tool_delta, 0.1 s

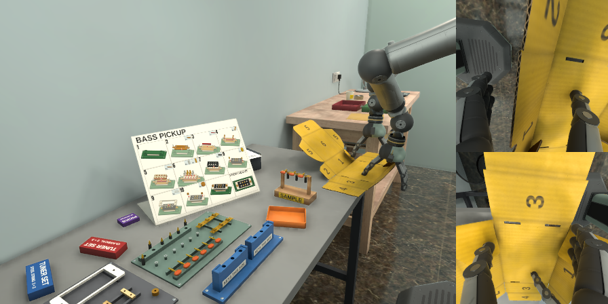R 615 473 1334, -7 99 -13, 86 -1 -51, 126, tips 0 -74 145, 23 72 147, 0 72 147, -23 71 147. L 601 511 1171, -12 99 9, -81 -15 57, 126, tips 0 76 145, 23 -74 147, 0 -74 147, -23 -74 147. Base. Camera 516, -1 31 95, 100 4 0

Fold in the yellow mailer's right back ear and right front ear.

R509501492499496501500t500501501r500502499 L503491512510501501491t500473507i500500500m500501500r500501500 B500500500
